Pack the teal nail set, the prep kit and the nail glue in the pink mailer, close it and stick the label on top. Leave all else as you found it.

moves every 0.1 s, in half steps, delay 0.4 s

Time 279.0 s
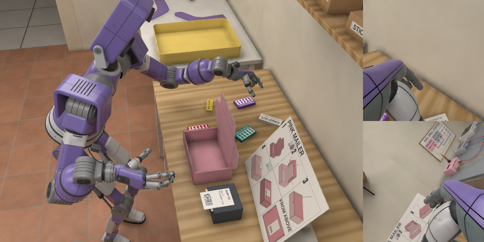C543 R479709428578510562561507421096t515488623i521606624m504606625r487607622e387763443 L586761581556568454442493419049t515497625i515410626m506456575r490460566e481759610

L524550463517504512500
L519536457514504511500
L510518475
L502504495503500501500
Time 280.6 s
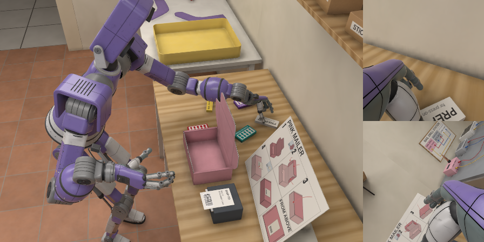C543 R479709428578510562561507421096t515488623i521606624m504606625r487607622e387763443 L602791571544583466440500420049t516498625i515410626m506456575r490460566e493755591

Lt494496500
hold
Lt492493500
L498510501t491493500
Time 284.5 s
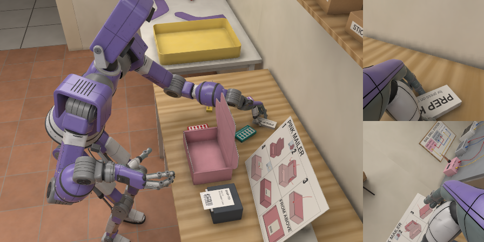C543 R479709428578510562561507421096t515488623i521606624m504606625r487607622e387763443 L595794567544583466440500420027t515484624i516428625m506456565r490459558e488760593

R497444499499500498500e491444491 L503440501499500498500m500500502e493452472
R498454501e492452497 L500452500r500500502e491452478
R498458501e492454502 L502454499e493448481
R500460500e492456502 L500460500e494444483
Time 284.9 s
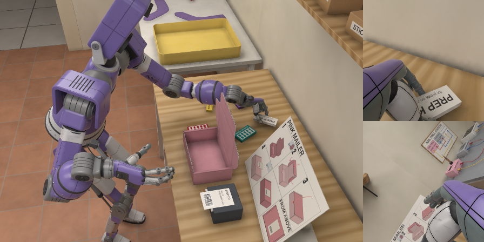C543 R479701428578509562561506421096t515488623i521606624m504606625r487607622e385753441 L595785567545582466439500420028t515484624i515428626m506455564r490458557e486753587

R500458500e492452502 L500456500e493440481
R500460500500500500500e490454503 L500460500502500499500e494438483
R500462500e489454501 L500462500e494436483
R500464500e487452500 L498466501e494430483
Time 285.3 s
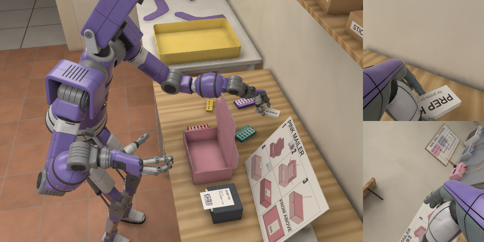C543 R478690428578509562561505421096t515488623i521606624m504606625r487607622e383743441 L596774567546582465439500421028t515484624i515428626m506455565r490458559e485741582

R502476499501500502500e483456502 L496482500499498503500m500501501e496424484
R504488498502500504500e481462503 L494498501500498504500e500424487
R506506499501502506500e484478499 L493514499502500504500t500492499i501508498e502458490
Re492492497 L496514500t500490499i501510498m500499499r500500499e500492496
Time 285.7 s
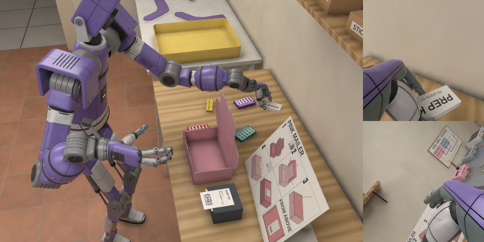C543 R478681429578508562562505421096t515488623i521606624m504606625r487607622e381732440 L596764567547581465439501421028t515484624i515428626m506455565r490458559e484727578

L499508503501500502500t500492499i501508498m500499498r500500498
Li501507499m500500499r500500499
Lt500493499
L495494503t500492499i501508499
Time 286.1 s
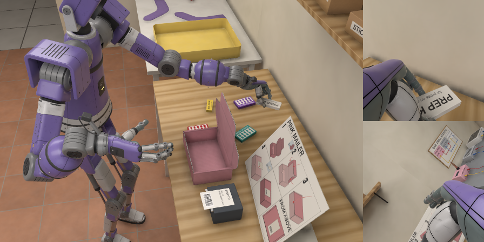C543 R479680428578510561561508421096t515488623i521606624m504606625r487607622e378727441 L594765567544583466439500420027t515484624i515428625m506456566r490458559e484716576

L470494517500504500500t501491499i501510498
L445498532500510500500t501489499i501511498m500499499r500500499e438576542
R498498501 L428498540499512498500t501487498i501513497e429576572
L414496543500514500500t501486498i502514497m500499498e421566584
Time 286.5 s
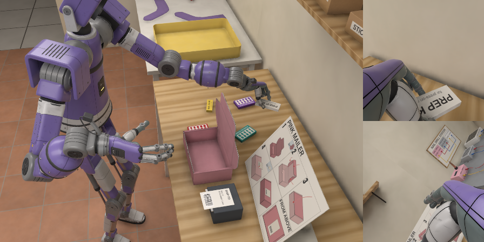C543 R479680428578510561561507421096t515488623i521606624m504606625r487607622e378727440 L594765567544583466439500420027t515484624i515427625m506456565r490458557e483717577

L405498543500518500500r500499499
L401498543498518501500
L401498539498518501500
L400500528500518500500
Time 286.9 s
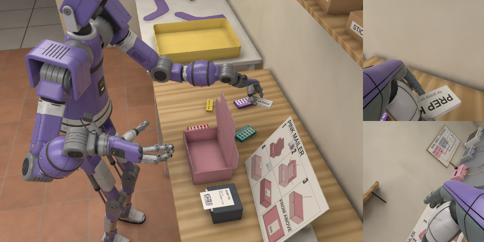C543 R479679428578510561561507421096t515488623i521606624m504606625r487607622e378727440 L579764575542583463433500425027t515484624i514428625m506455564r490458557e468733590

L397502518500518500500e409516564
L395502505498516501500e408510557
L393504496498516501500
L394504488500518500500
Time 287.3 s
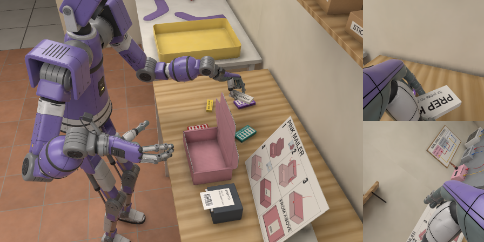C543 R479679428578510561561507421096t515488623i521606624m504606625r487607622e378727440 L560764582537583458425500434027t515484624i515428625m506455563r490457556e448742604

L398500480500518500500
L400500470498516501500
L411498460498516501500
L425496444499518503500
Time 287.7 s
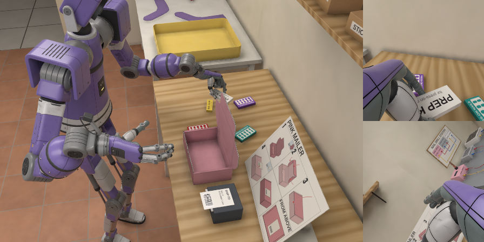C543 R479679428578510561561507421096t515488623i521606624m504606625r487607622e378727440 L536765583532583454418501443027t515484624i515428625m506455563r490457556e427743614

L453496428498518501500
L480496411500516500500t501488499i501512498e511512472
L498492398500516500500t501492499i501508499
L506492396500516500500t501493499i501507499m500501501r500501501
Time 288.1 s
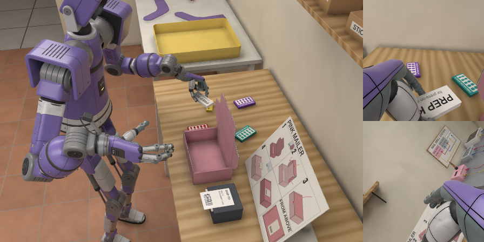C543 R479679428578510561561507421096t515488623i521606624m504606625r487607622e378727440 L515764575527583450411501454027t515484624i515428625m506455563r490457556e412742616

L506494410498514501500t501494499m500501502
L504496451498508501500m500501502r500501502
L501500488m500500502
L500498500500502500500
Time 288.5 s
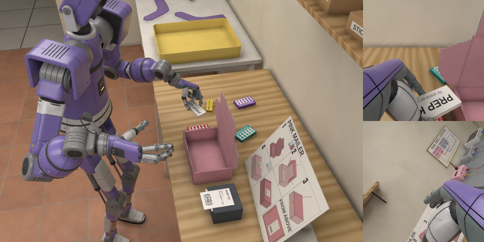C543 R479679428578510561561507421096t515488623i521606624m504606625r487607622e378727440 L511763555520583447406501465028t515484624i515428626m506455563r490457556e417746607

Lt501491499i501508498
L501500502t501490499i501510498m500500499
L504502487t501488499i501511498r500500499
L513506446t501487499i501512498m500500498r500499498e527508464
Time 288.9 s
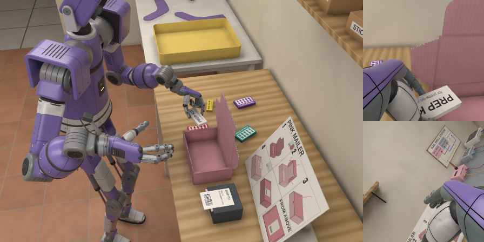C543 R479679428578510561561507421096t515488623i521606624m504606625r487607622e378727440 L512763545517583446405500470028t515484624i515428626m506456565r490458558e420747604

L523508412t501486498i501514497e556506461
L527510402t501487498i501513497e574500470
L525516407t501486498i502514497e577494475
L521530422e565492478
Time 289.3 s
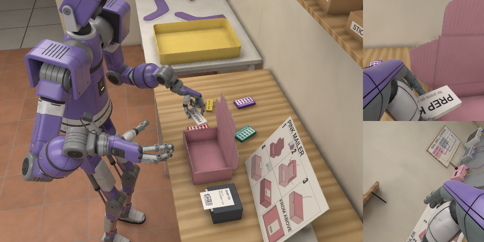C543 R479679428578510561561507421096t515488623i521606624m504606625r487607622e378727440 L513763543517583446405500470027t515484624i515428625m506456564r490458557e422748600

L517542440m500499499e551490486
L514558453e535492485
L512568465e519496484
L507570474e517496489
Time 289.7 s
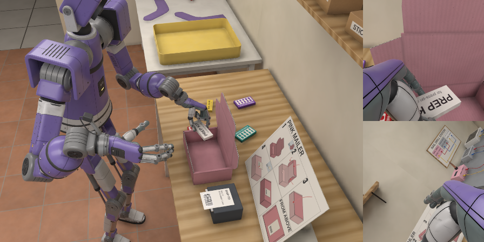C543 R479679428578510561561507421096t515488623i521606624m504606625r487607622e378727440 L518766522517583447405500470027t515484624i514428625m506456563r490457556e438747594

L505566484e511498490
L504558491e503500487
L499548494e496502488
L498532496
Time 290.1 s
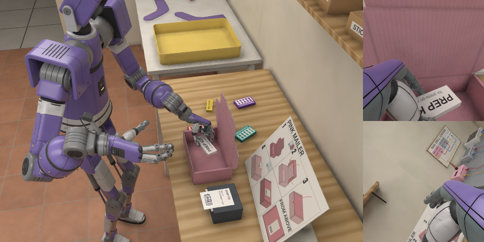C543 R479679428578510561561507421096t515488623i521606624m504606625r487607622e378727440 L521780513517583446405500470027t515484624i515428625m506455562r490457556e444745591

L497524499t501490499i502510498
Lt500494499i501507499
L501504502m500501502r500501501
Lr500501502
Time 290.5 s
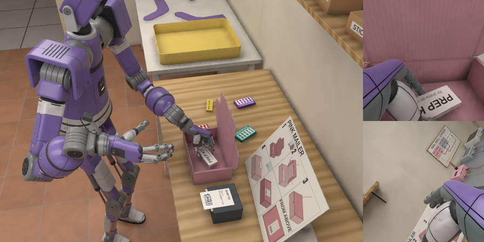C543 R479679428578510561561507421096t515488623i521606624m504606625r487607622e378727440 L522791510517583446404500470027t515484624i515428625m506455562r490457556e444746589

Lt500492499m500501502
L500500500t500495500i500504500
Lt500499500i500501500m500500499r500500499
L500498500t500501500i500499500
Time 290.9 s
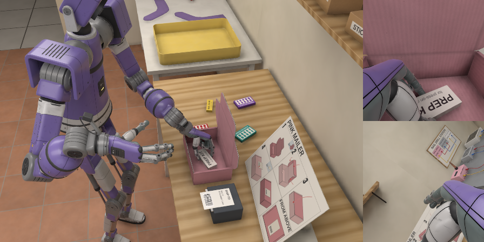C543 R479679428578510561561507421096t515488623i521606624m504606625r487607622e378727440 L522793510517582446404500470028t515485624i515428625m506456564r490458557e444746588

Lt500501500i500498500m500499499
Lt500502500i500498500
Lt500503500i500498500
L500490504t500507500i500491500m500501503r500501502
L496464515t500511500i500486500m500501506r500501505
L493436526t500514500i500483500m500501507r500501505
L492418533t500513500i500486500m500500506r500501506e504494543
L488414538t500506500m500500504e508492547
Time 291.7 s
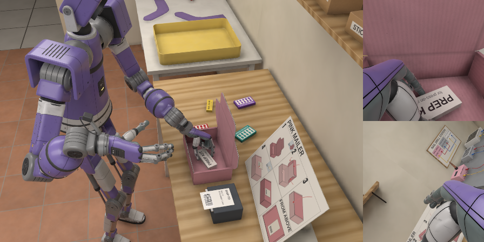C543 R479679428578510561561507421096t515488623i521606624m504606625r487607622e378727440 L522793511517583446404500470033t515488624i515424626m506455564r490458557e444746589

L485412546500502500500m500500503r500500503e506488553
L481422556503508501500
L477442574504516500500r500500501
L473466589504522500500
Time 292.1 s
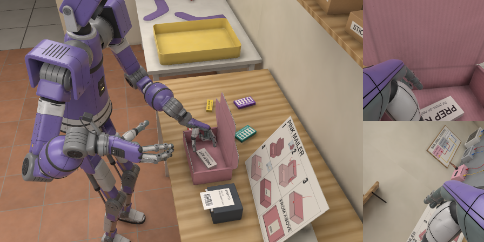C543 R479679428578510561561507421096t515488623i521606624m504606625r487607622e378727440 L520778517517583446405500470059t515504625i515404626m506456572r490460564e444745598

L472480601504526498500
L478488603504530498500e494418635
L489490604506532499500e505396630
L508488601506532499500e515382611
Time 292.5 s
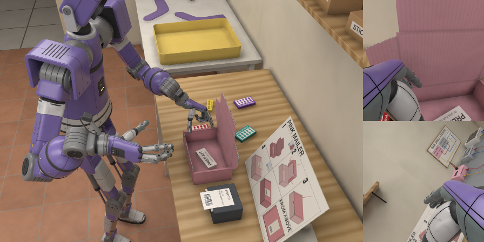C543 R479679428578510561561507421096t515488623i521606624m504606625r487607622e378727440 L515764531513584447402501478059t515504625i515403626m506456574r490460566e443739616

L530486597504532500500e529374589
L549486589504530500500e539380561
L565484577506528499500e547404530
L582484562506528499500e549446504
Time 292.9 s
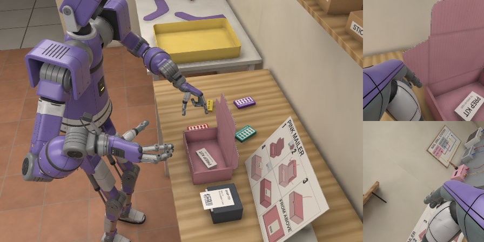C543 R479679428578510561561507421096t515488623i521606624m504606625r487607622e378727440 L511761553502586449400503500059t515504625i515403626m506456574r490460566e443718643

L598486538506528499500e555498475
L600488512505530497500
L599488493505532497500
L586496475505530497500
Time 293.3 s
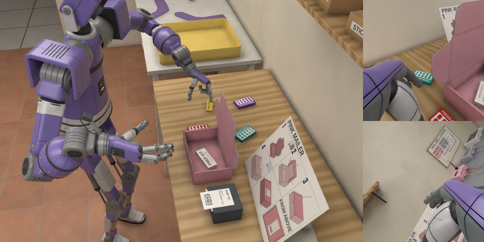C543 R479679428578510561561507421096t515488623i521606624m504606625r487607622e378727440 L522758571492588454403503523059t515504625i515403626m506456574r490460566e453698651

L569496454505530497500
L554500442507530496500
L549502433507530496500
L544502431508528498500
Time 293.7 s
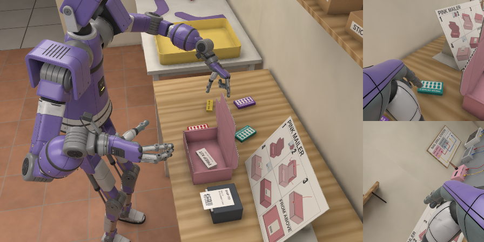C543 R479679428578510561561507421096t515488623i521606624m504606625r487607622e378727440 L544756574482590460411503545059t515504625i515403626m506456574r490460566e468707636

L543502429508528498500
L535500440505524497500
L518500469504512498500
L505500493
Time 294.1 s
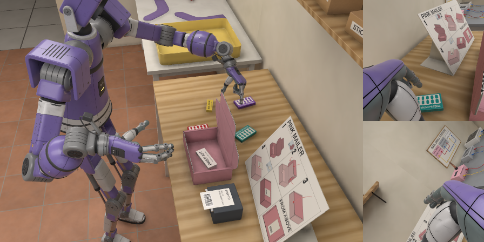C543 R479679428578510561561507421096t515488623i521606624m504606625r487607622e378727440 L556756561475592468424502564059t515504625i515403626m506456574r490460566e483708615

hold
hold
L500502500500500500500
L500502500
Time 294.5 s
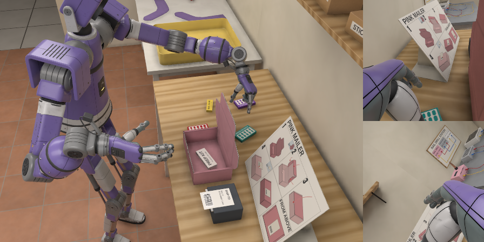C543 R479679428578510561561507421096t515488623i521606624m504606625r487607622e378727440 L562756551472593475434500575059t515504625i515403626m506456574r490460566e490704601

R502512499 L498514501e500512500
R504528500501500502500e490510498 L496534502501500502500e500540504
R506546499502500504500e487520496 L496552500502500504500e504570512
R502552499e490534498 L498556501e504582516
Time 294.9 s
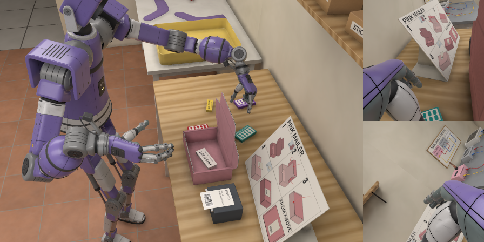C543 R479679428578510561561507421096t515488623i521606624m504606625r487607622e378727440 L562756551472593475433500575059t515504625i515403626m506456574r490460566e490704601

R500552500e494542505 L501552502500500500500e503578514
R498542501e497542504 L503542501e504568512
R497536499e502540499 L502536499e502562513
R497534499e504540498 L500532500e502560513
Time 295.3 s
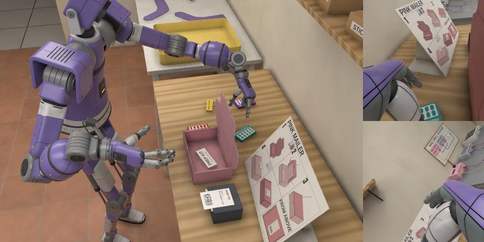C543 R480688428578512561561509421096t515488623i521606624m504606625r487607622e375732441 L561765551470592476433498575059t515504625i515403626m506456574r490460566e490717603

R498536501e502542499 L502532499e503560510
R498536501e502544499 L502532499e504558507
R498534501e504544498 L502532499499500498500e503558505
R498534501499498498500e504544500 L502532499e500556504
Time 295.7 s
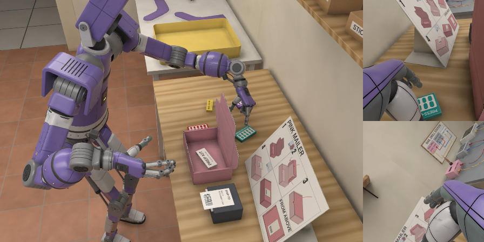C543 R480697428578511561561509421096t515488623i521606624m504606625r487607622e375741441 L561775551470592476434498575059t515504625i515403626m506456574r490460566e491731606

R498530501e504542498 L502528499499500498500e502552504
R498520501501500497500e505536493 L504516498e504546503
Re504522496 L502506499499500498500e503528501
R500500500499500498500 L503496501e501508497
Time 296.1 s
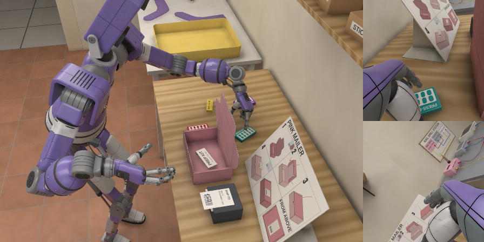C543 R479705428578511561561508421096t515488623i521606624m504606625r487607622e376751441 L561783551471593476433499575059t515504625i515403626m506456574r490460566e491744607

Le501498497
hold
R500502500
L499502498
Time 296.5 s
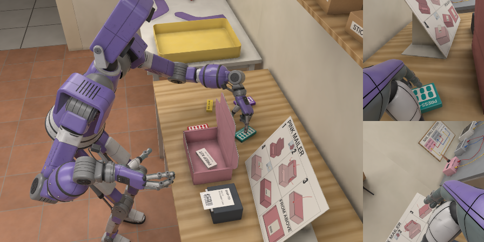C543 R479708428578510562561507421096t515488623i521606624m504606625r487607622e377755440 L562785551473593475433500574059t515504625i515403626m506456574r490460566e492750607

L514508488497496504500
L534514474493494508500
L535524471493494508500
L529534477495494507500
